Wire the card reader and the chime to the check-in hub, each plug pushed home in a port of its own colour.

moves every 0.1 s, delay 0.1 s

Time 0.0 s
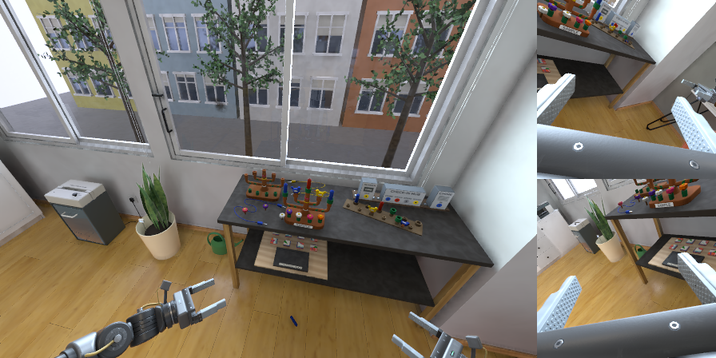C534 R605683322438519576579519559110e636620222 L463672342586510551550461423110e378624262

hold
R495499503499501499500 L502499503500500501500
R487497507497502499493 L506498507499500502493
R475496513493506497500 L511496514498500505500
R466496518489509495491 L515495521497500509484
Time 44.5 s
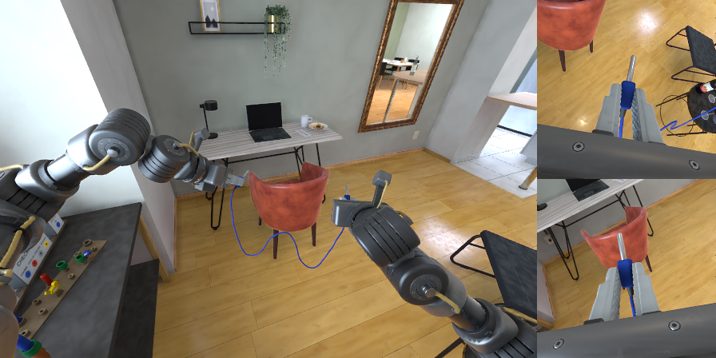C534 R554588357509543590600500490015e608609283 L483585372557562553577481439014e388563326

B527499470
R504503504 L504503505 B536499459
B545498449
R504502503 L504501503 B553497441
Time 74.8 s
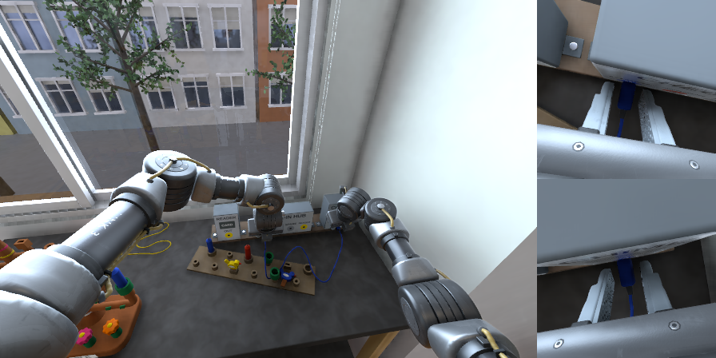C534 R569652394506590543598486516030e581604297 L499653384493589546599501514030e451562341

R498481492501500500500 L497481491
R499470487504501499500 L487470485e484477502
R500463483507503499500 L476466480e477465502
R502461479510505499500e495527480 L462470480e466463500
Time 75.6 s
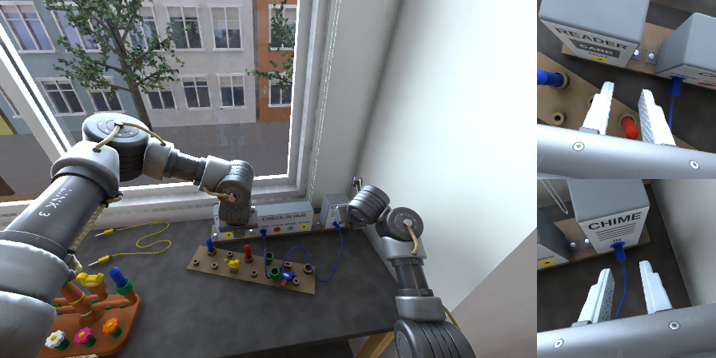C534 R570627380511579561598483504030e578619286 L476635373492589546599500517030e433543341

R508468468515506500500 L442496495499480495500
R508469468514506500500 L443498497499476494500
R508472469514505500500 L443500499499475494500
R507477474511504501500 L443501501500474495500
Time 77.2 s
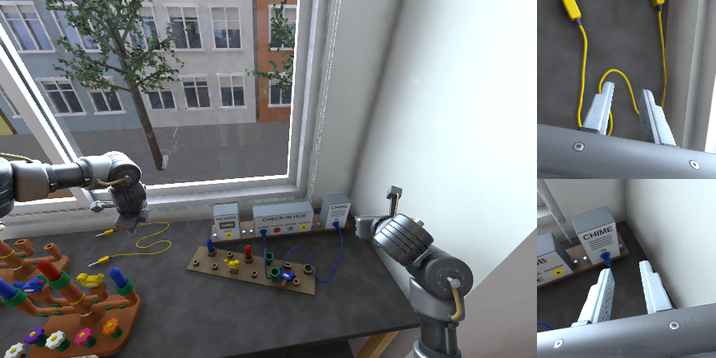C534 R575609360518557580598486488030e579632270 L383642381464591523499475597030e380551320

L447511517507475500500
L449512517507477500500
L453513517506480500500
L462512515504487501500
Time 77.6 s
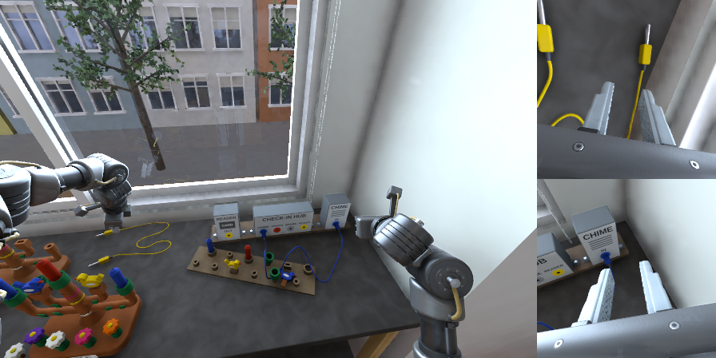C534 R575609360518557580598486488030e579632270 L362647388458589517466467588030e382557321

L476509511502494501500
L488505506
hold
hold
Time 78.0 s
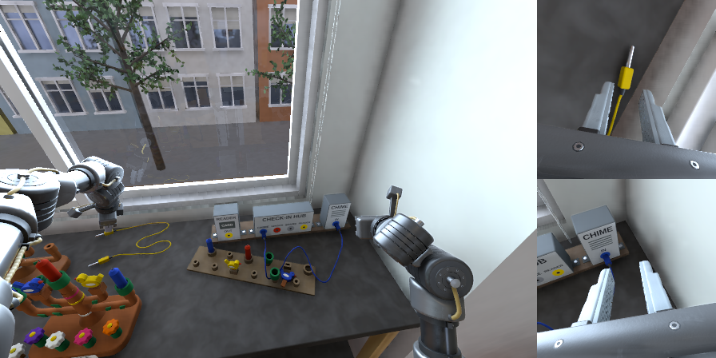C534 R575609360518557580598486488030e579632270 L352650391456588516459465584030e388563325

hold
hold
L496506502
L492512503
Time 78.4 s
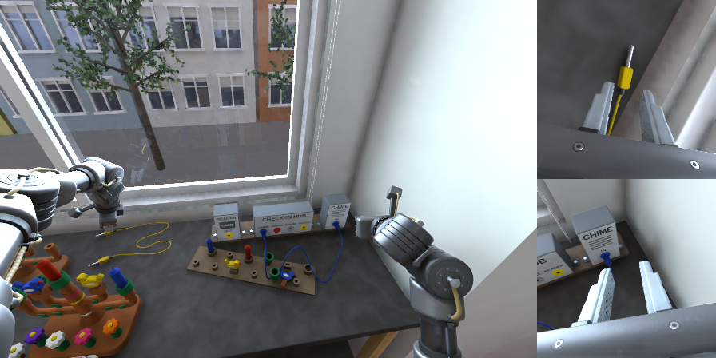C534 R575609360518557580598486488030e579632270 L352650392456588516459464584030e388563325

L490518503500499500500
L491519503
L494517502
L497513501
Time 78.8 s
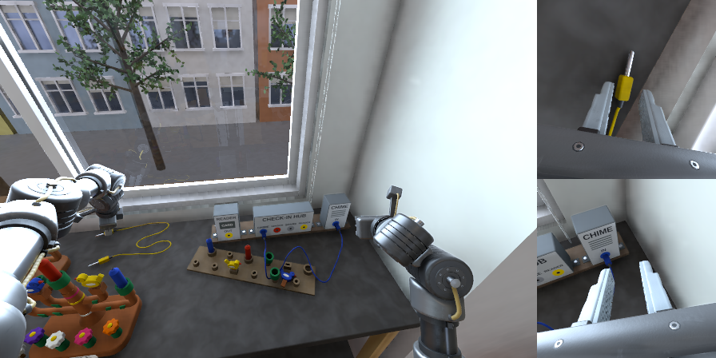C534 R575609360518557580598485488030e579632270 L348657393456588515458465584030e393570328

L499507500
hold
hold
L500501500500500500470
hold
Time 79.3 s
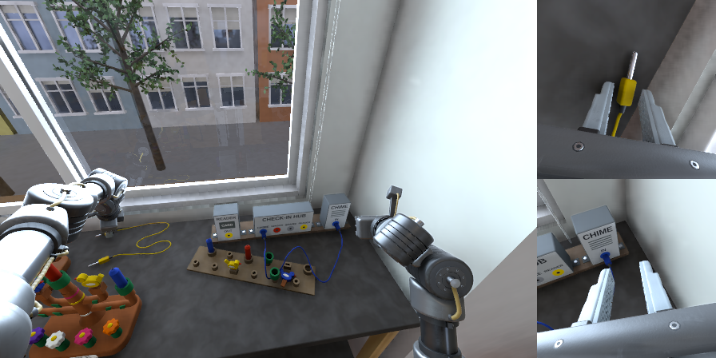C534 R575609360518557580598486488030e579632270 L348660393456588516458464584030e396574329

hold
hold
hold
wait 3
L504492497
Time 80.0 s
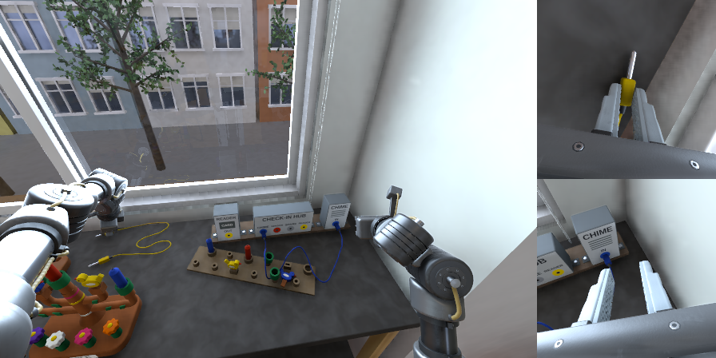C534 R575609360518557580598486488030e579632270 L348660393456588516458464584015e397574329

L510483493499502500500
L522473488497508499500e467461486
L534470483495515499500
L543470480493520499500
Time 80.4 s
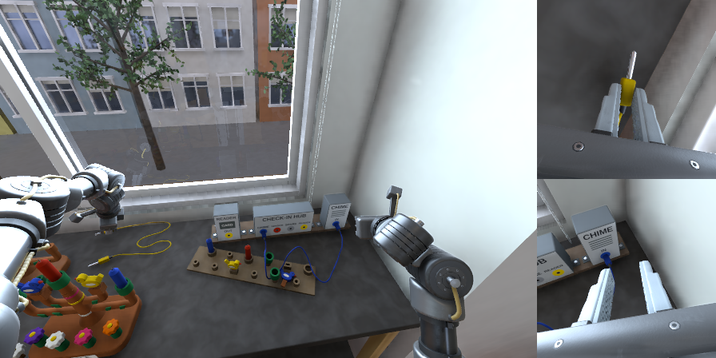C534 R575609360518557580598485488030e579632270 L352654391457589516462466586015e388565325

L547474480492522499500
L549478482491523499500
L551481482492523499500
L552483482493524500500e498482497
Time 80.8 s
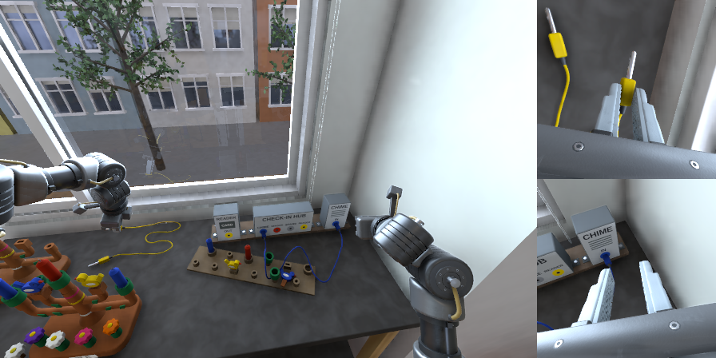C534 R575609360518557580598485488030e579632270 L371643383463591519489475596015e379553319

L553484483493524500500e503485502
L554486483493524500500e507487505
L555488484493524500500
L555490485494524500500
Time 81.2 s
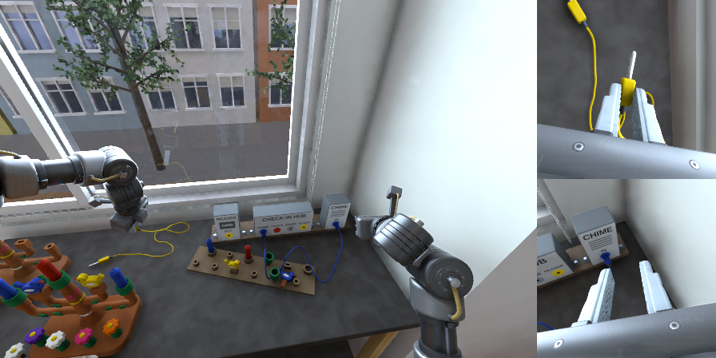C534 R575609360518557580598486488030e579632270 L392636376470593523522484596015e379547318

L556490487495524500500e517486512
L557491488495524501500e524482516
L557493488496524501500e527484517
L558495489496524501500
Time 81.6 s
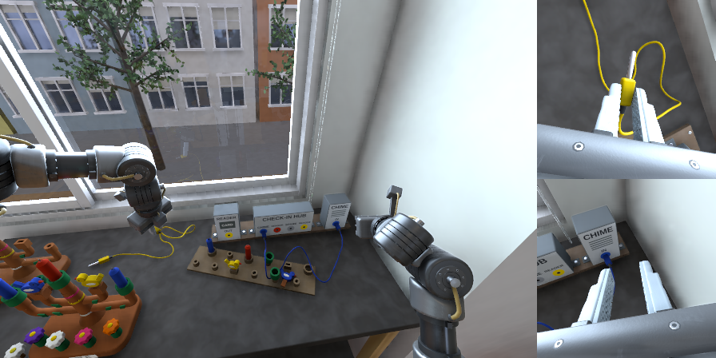C534 R575609360518557580598485488030e579632270 L414632370477594525553491584015e386542323

L557498490496524501500
L556500493497524501500
L556503495498524501500
L558506497499525501500e538499517
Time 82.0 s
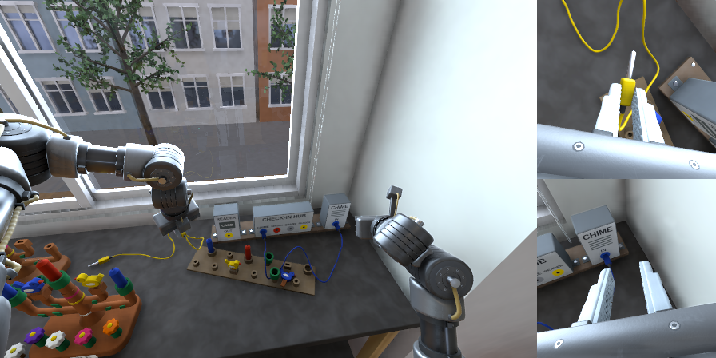C534 R575609360518557580598485488030e579632270 L437631367484595527578496562015e398539330

L557511499499525501500
L552520502499525502500
L546528505500523502500
L533535507500518501500
